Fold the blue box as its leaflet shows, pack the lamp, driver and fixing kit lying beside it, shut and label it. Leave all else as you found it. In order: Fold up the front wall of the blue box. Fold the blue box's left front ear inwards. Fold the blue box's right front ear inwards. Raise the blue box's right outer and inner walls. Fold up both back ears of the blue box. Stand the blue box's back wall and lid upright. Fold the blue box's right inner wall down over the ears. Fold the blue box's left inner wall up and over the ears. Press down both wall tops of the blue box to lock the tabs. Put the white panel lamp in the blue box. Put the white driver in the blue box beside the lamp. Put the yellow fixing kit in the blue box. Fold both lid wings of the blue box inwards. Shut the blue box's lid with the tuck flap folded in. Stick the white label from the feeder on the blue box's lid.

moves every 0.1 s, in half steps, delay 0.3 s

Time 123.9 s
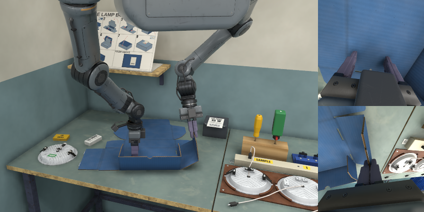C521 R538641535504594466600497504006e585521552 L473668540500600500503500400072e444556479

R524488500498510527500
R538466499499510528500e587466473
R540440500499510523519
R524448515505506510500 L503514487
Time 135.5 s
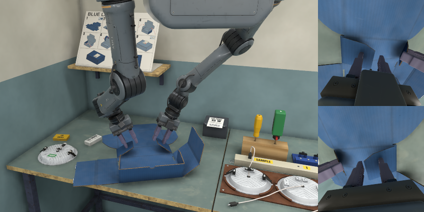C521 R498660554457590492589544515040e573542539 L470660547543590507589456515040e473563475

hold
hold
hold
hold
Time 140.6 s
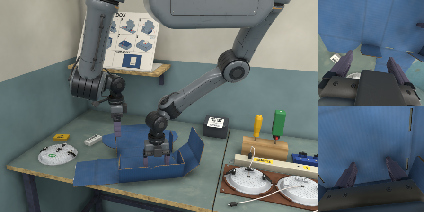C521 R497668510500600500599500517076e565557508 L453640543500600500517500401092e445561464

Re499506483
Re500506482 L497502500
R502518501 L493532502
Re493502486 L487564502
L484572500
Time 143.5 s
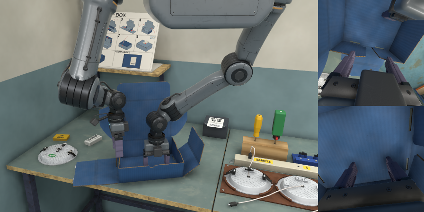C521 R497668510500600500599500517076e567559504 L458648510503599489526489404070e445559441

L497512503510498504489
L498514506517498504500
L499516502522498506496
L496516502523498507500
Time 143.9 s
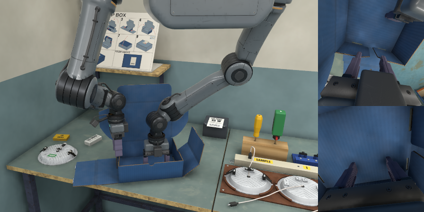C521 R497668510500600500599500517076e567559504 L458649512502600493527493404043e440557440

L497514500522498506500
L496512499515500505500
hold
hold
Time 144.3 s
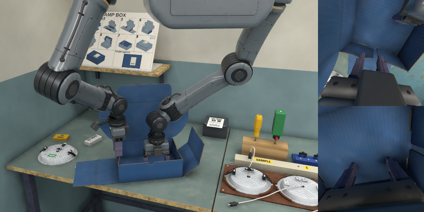C521 R497668510500600500599500517076e567559504 L458650513497599510528511405034e428550436

hold
R501468498500500500500
R501414498
R509382502500498503500
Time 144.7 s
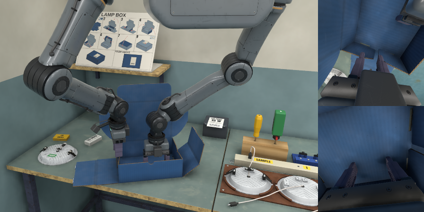C521 R497668510500600500599500517076e567559504 L457651513496599515528516405034e427549436

R524384505503498505490
R551398515506498511500
R574414522510498516480
R594436529513498522500
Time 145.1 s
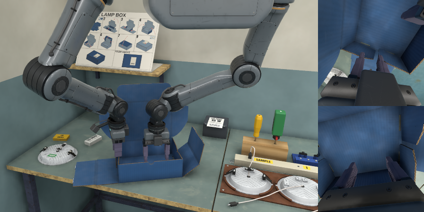C521 R498650510498600500598502517076e582562502 L457650513496599515528516405034e427550435

R604452530515498526473
R610458529513498527500
R607460529513498527492
R600470531513496522500
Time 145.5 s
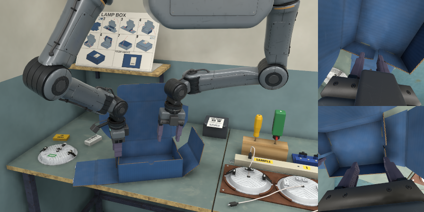C521 R514633515484598508597514519050e612557506 L457650513496599515528516405035e427549435

R595478534511496518493
R589482535511496518500
R585490534511496515500
R573532523505496512500
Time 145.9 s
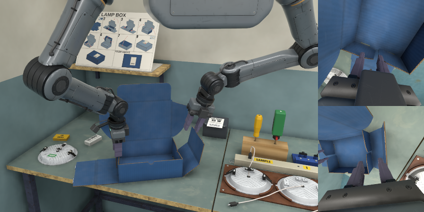C521 R537625522467593517593529524031e641538513 L457650513496599515528516405034e427549435

R552574513501496514500
R527598508497494521500
R505600504494490532538
R473578500494488534500
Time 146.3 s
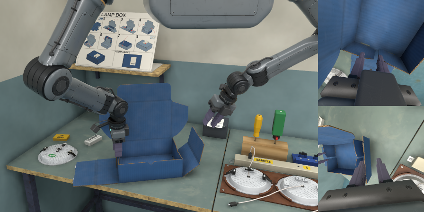C521 R554629529456587521588538528030e652529509 L457650513496599515528516405034e427549435

R444552494494490534540
R420528489495492527540
R410510488497494519534
R409496489498496511500
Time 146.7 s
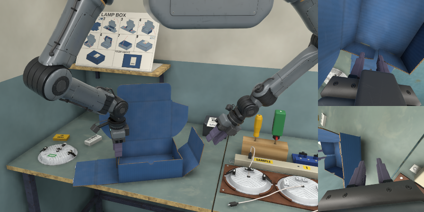C521 R552647530436575514575558532031e643539509 L457650513496599515528516405034e427549436

R414490489498498506500
R426488491
R436488495
R446490495
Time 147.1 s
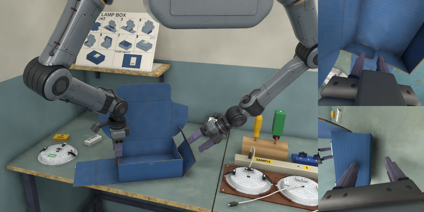C521 R532649527426566509565568534071e632546510 L457650513496599515528516405034e427549436

R453492493
R464496493
R474498493501500498497
R484502497502502491500
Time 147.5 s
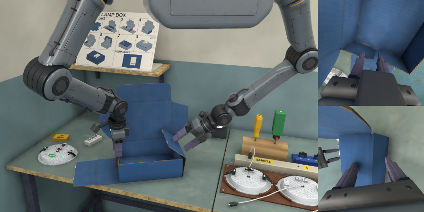C521 R519647526426566509565569533072e626550511 L457650513496599515528516405034e427550436

R489504498503506481496
R490512499505510470500
R492518501506512463497
R494518500506512466500
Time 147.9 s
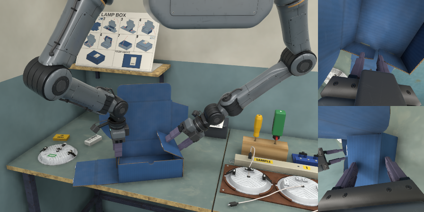C521 R513646525429569510568565533072e622552511 L457650513496599515528516405034e427549436

R494520500506510471496
R497522500504508474500
R494522500503508476495
R496524502504508477500
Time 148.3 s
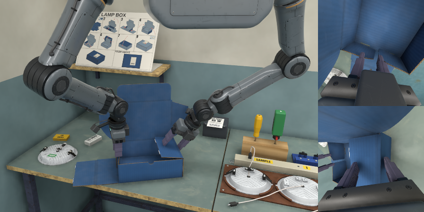C521 R512649526450584519585544529064e615555510 L457650513496599515528516405034e427549436

R496528502504508480500 L498512496
R499530502506508481500
R499530502507508480494
R502534501508508478500
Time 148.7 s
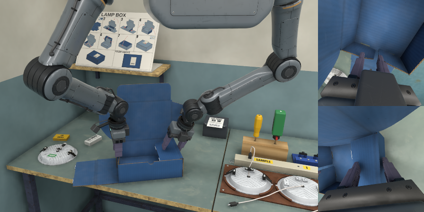C521 R512653526468592525593526525058e607558509 L457651513496599515528516405035e427549436

R502538501508510475490
R509538502506510471487
R513528503506510471490
R511522502503508481490
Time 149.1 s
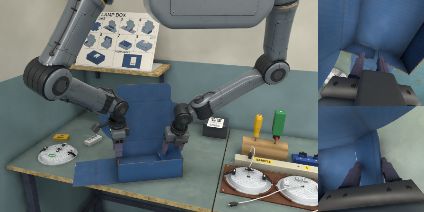C521 R513659527486594532598508520047e595560508 L457651513496599515528516405035e427549436

R514514502501504493471
R518512500
R521512503
R523508501501500493500
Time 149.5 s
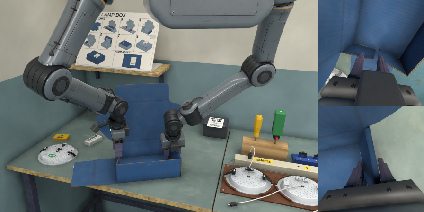C521 R514663527502594535599492514037e588561507 L457651513496599515528516405035e427549436

R523504501501500493500
R520502501501502493500
R514502502500502494500
R511500502
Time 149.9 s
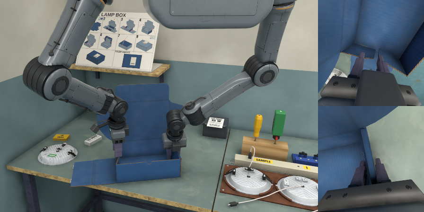C521 R516663527498594535599496515019e592560508 L457651513496599515528516405035e427550436

R511500502500500497500
hold
hold
hold
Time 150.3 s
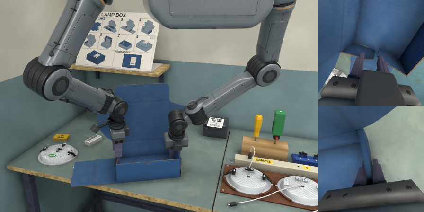C521 R516662527498594535599496516014e593560508 L457651513496599515528515405035e427550436

L500486497
L500458494498500499515
L494430479
L486422464500494500517e492468445
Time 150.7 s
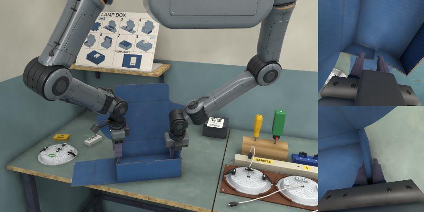C521 R517662527497594535599497516014e594560508 L457650513496599515528515405036e426549435

L477452469497472497500
L472486484495450493521
L471502491495438490500
L469504489494436492503
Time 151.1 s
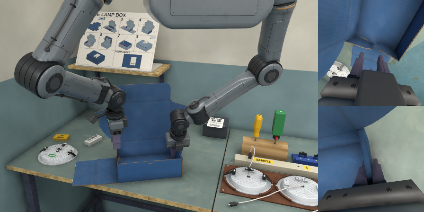C521 R518662528498594535599497516014e594560508 L455636507496599514532514406040e427545425

L469502489494438492500
L469502489494438492503
L471504488494438492500
L469502489495438490503
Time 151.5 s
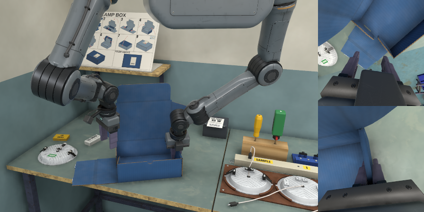C521 R518662527498594535599497516014e594560508 L449636505497600508571508430060e444550420

L468500491494438492500
L469502489494438492504
L469502489494438492500
L468508491494442492500
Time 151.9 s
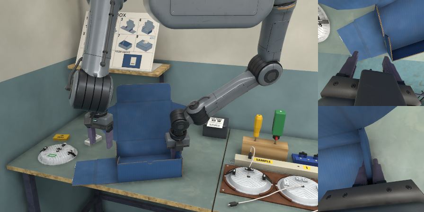C521 R518662528498594535599497516014e594560508 L442636503502600504596499471066e465556425

L453542502495464496500
L436578513
L423592515
L430588516502500501500
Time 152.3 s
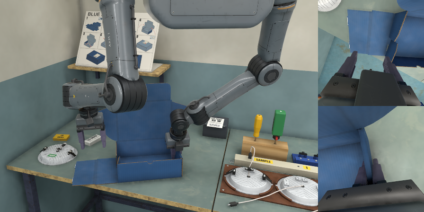C521 R518662528498594535599497516014e594560508 L435638501508600502598492516070e475559435

L457552510
L486516501
hold
hold
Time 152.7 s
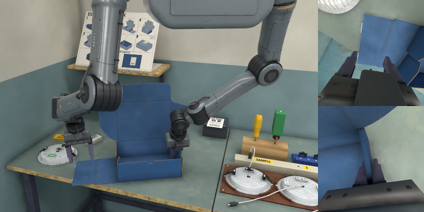C521 R518662528497594535599497516014e594560508 L420657504507600501598493518070e456561440

hold
L500500503e481496494
Le455490488
Le441484486
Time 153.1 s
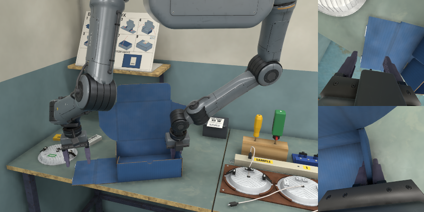C521 R518662528498594535599497516014e594560508 L420657504507600501598493518070e456560439

Le438482489
L502500501e437480493
Le436478497
Le436474500
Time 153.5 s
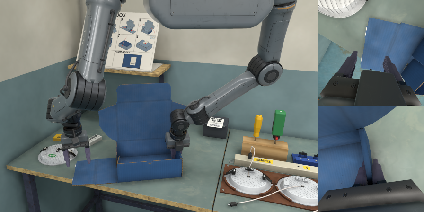C521 R518662528498594535599497516014e594560508 L420657504507600501598493517070e445557437

Le436472503
Le438472507
L502500501e440470511
Le442468515
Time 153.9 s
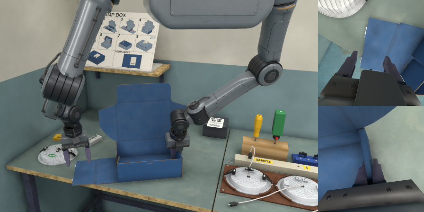C521 R518662528498594535599497516014e594560508 L420658504507600501598493518070e430552437

L502500501501502498500e445468521
L499508504e456476526
L498538509500502500500e488502535
L499558513500504500500
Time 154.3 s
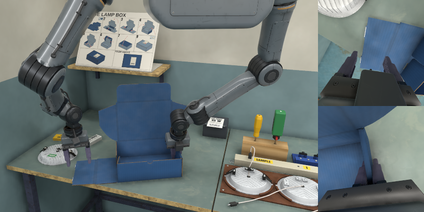C521 R518662528498594535599497516014e594560508 L420658504507600501598493518070e418545440

L503548508
L506528502
L513512501
L519502503
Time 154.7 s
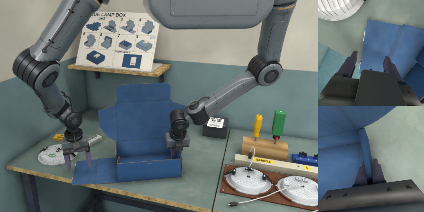C521 R518662528498594535599497516014e594560508 L420666506507600501599493515070e418548448

L519500503
L516496500
L510488501
L510472501
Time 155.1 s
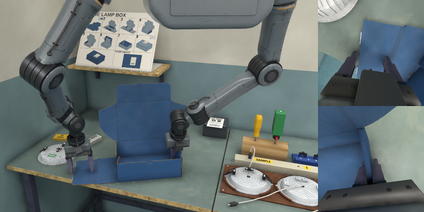C521 R518662528498594535599497516014e594560508 L422668506507600501599493515070e419549448

L511448502
L520428504
L533418505
L529428504
